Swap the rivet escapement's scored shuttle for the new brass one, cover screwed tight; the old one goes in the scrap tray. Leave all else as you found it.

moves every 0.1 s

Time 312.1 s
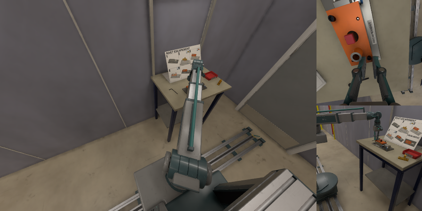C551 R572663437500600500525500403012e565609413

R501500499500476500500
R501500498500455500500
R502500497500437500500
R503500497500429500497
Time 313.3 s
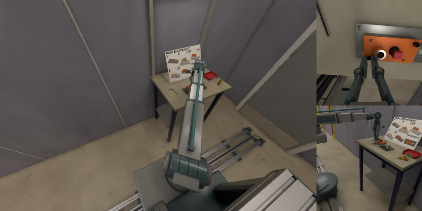C551 R575663436500600500582501557009e568609412

R496500499501551500500
R495500499500568500500
R495500499500575500500
R496500501500576500500
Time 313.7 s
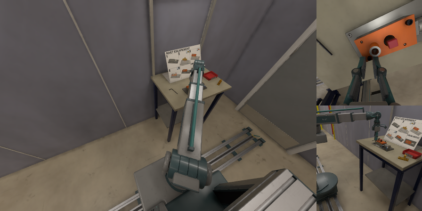C551 R573663436500600500600500498016e567609412

R496500501500577500500
R496500502500577500500
R497500503500577500500
R497500504500573501492
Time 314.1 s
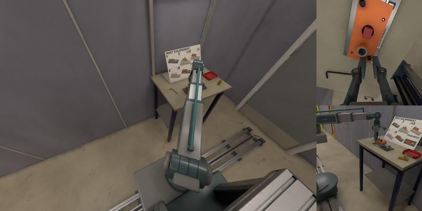C551 R572663436500600500565500424016e565609412

R499500503500553501500
R499500502500525500500
R500500500500488500500
R501500498500457500500
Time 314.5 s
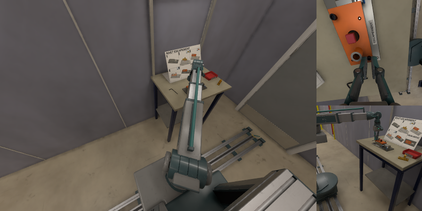C551 R572663437500600500531500405009e565609413

R502500497500437500497
R503500497500428500500
R504500498500425500500
R504500498500424500500
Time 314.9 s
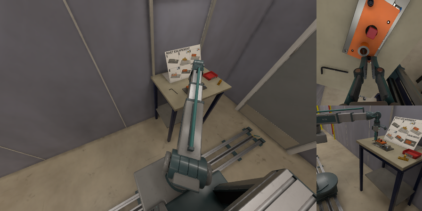C551 R572663436500600500586500449009e566609412

R505500499500424500500
R505500500500424500500
R505500502500424499500
R504500502500431499507
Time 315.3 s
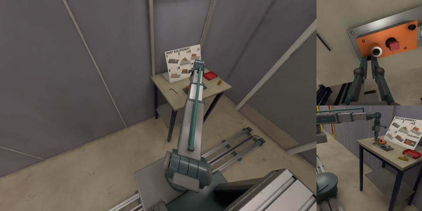C551 R574663436500600500595500530009e567609412

R502500501500470500500
R499501500500516500500
R497501499500551500500
R495500498500568500500
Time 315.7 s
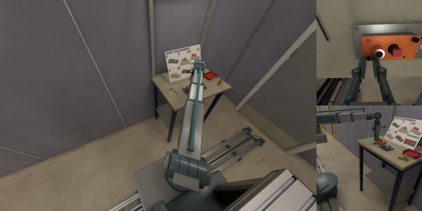C551 R574663436500600500589500545016e567609412

R495500499500574500500
R495500500500576500500
R495500502500577500500
R496500503500577500500
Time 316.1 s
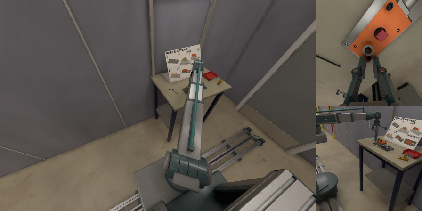C551 R573663436500600500590500457016e566609412

R497500504500577500500
R498500504500573500492
R499500503500553500500
R499500501500525500500
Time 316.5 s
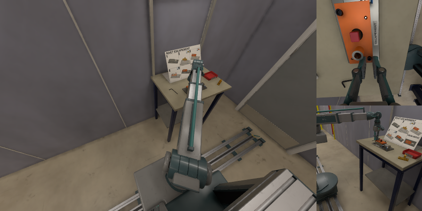C551 R572663437500600500540500408015e565609413

R500500499500488500500
R501500498500457500497
R502500497500437500500
R503500497500428500500
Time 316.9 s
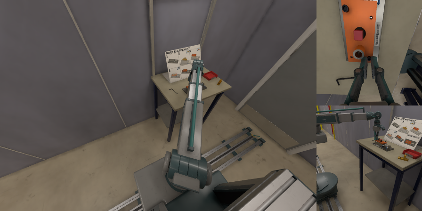C551 R572663437500600500551500414008e565609413

R504500497500425500500
R504500498500424500500
R505500499500424500500
R505500500500424500500
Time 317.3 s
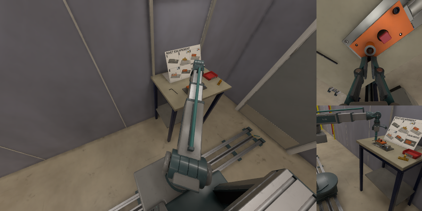C551 R573663436500600500598500479008e567609412

R505500501500424500500
R504500502500432500507
R502500501500470499500
R499500500500516499500
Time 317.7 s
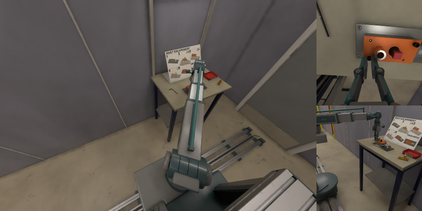C551 R575663436500600500583500556011e568609412

R497501499500551500500
R495500498500568500500
R495500499500574500500
R495500500500576500500
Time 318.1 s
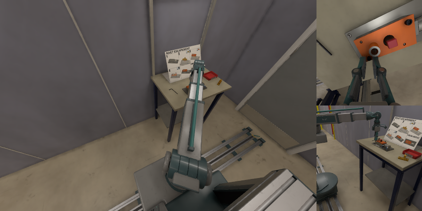C551 R573663436500600500600500498015e567609412

R496500502500577500500
R496500503500577500500
R497500504500577500500
R497500504500573501492
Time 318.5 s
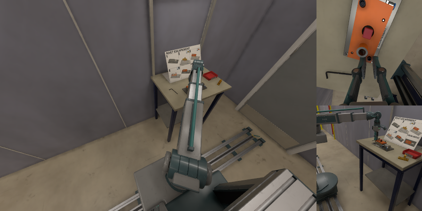C551 R572663437500600500565500424015e565609413

R498500502500553500500
R499500501500529500500
hold
hold
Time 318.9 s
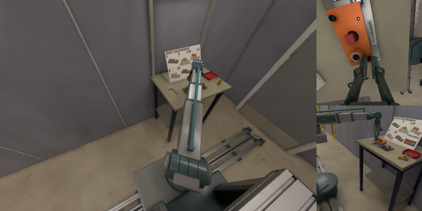C551 R572663437500600500525500403009e565609413

hold
R500500500501500500497
hold
hold
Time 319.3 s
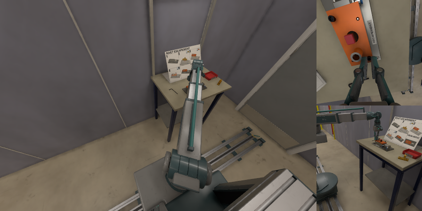C551 R572663437500600500524500403008e565609413

hold
hold
R501500499500476500500
R501500498500453500500
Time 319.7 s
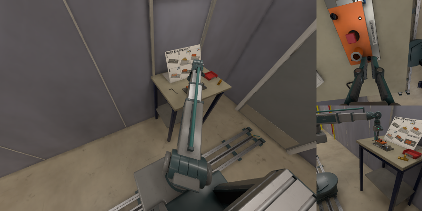C551 R572663437500600500535500406008e565609413

R503500497500434500500
R503500497500427500500
R504500498500425500500
R505500498500424500500
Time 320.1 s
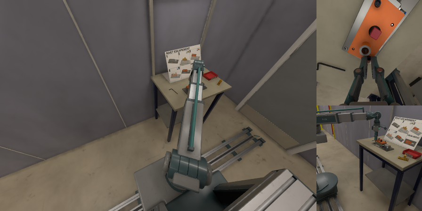C551 R573663436500600501591501459008e566609412

R505500500500424500500
R505500501500424499500
R505500502500424499500
R504500502500431499507
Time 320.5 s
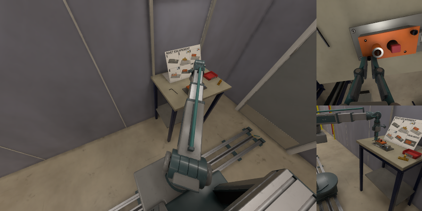C551 R574663436499600500595500530008e568609412

R502500501500470499500
R499500500500515500500
R497500499500551500500
R495501499500568500500
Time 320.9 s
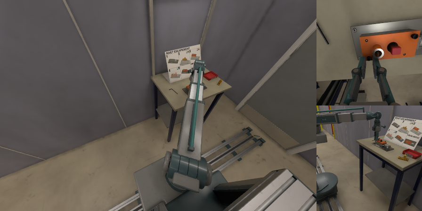C551 R574663436500600500596500529015e568609412

R495500499500575500500
R495500500500576500500
R496500502500577500500
R496500503500577500500
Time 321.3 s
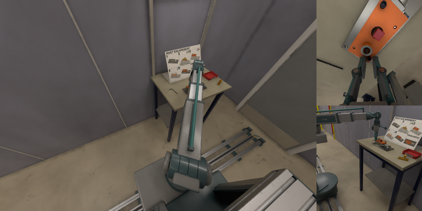C551 R572663436500600500585500448015e566609412

R497500504500577500500
R497500503500573500492
R498500502500553500500
R499500501500525500500
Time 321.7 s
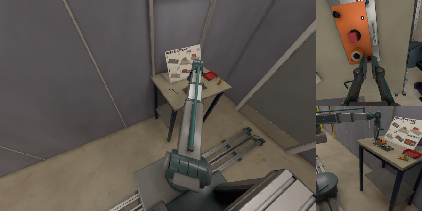C551 R572663437500600500530500405009e565609413

R500500500500488501500
R501500498500457501500
R502500497500437500497
R503500497500428500500
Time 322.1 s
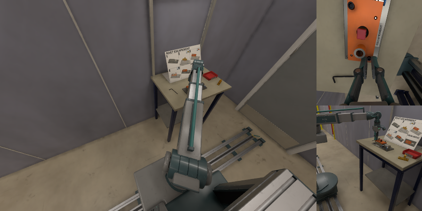C551 R572663436500600500567500426009e566609413

R504500498500425500500
R505500498500424500500
R505500499500424500500
R505500500500424500500
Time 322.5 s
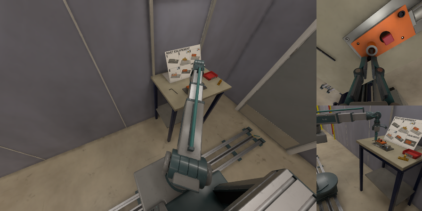C551 R573663436500600500599500489009e567609412

R505500501500424500500
R504500502500431500506
R502500501500470500500
R499500500500516500500
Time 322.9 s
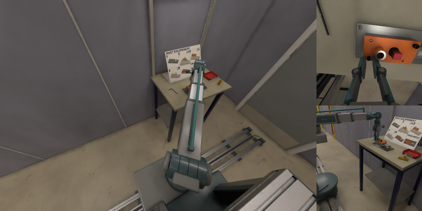C551 R575663436500600500583501556015e568609412

R497500499500551500500
R495500499500568500500
R495500499500574500500
R495500500500576500500
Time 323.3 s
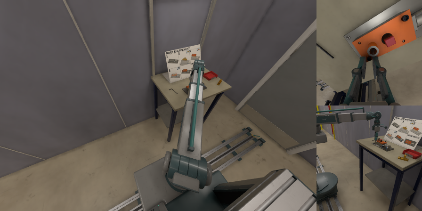C551 R573663436500600500599500488015e567609412

R496500501500577500500
R496500503500577500500
R497500504500577500500
R497500504500573500493
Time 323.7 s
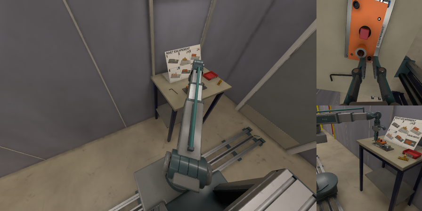C551 R572663437500600500557500418015e566609412

R498500503500553500500
R499500501500525500500
R501500499500488500500
R502500497500458500500
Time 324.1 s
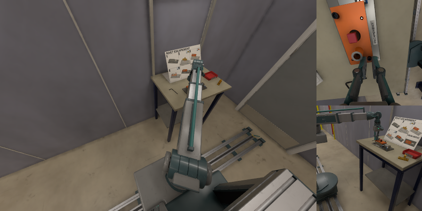C551 R572663437500600500537500407009e565609413

R503500496500438500500
R503500497500428500497
R504500498500425500500
R505501498500424500500
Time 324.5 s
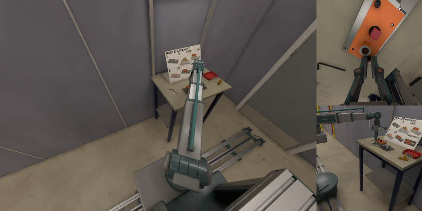C551 R573663436500600500591501459008e566609412

R505501499500424500500
R505501500500424499500
R505501501500424499500
R504501502500431499507
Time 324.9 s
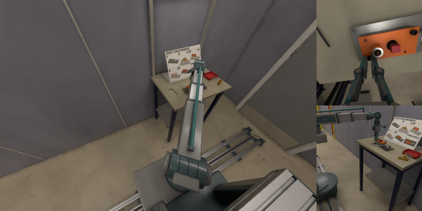C551 R574663436500600500595500530008e568609412

R502501501500470499500
R500501500500515500500
R497501499500551500500
R495501499500569500500
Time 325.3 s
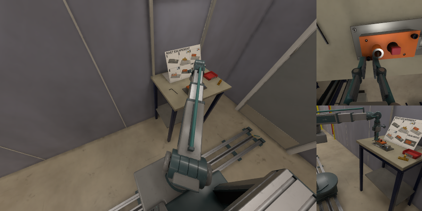C551 R574663436500600500596500529015e568609412

R495500499500575500500
R495499501500576500500
R496500502500577500500
R496500503500577500500
